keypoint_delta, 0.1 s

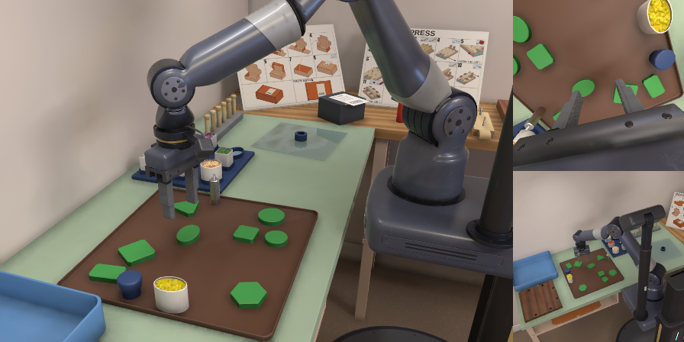R -138 422 733, 0 100 0, -51 0 -86, 55. Base. Camera 537, 0 44 90, 100 0 0

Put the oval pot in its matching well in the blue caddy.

R500500445490500504509500494
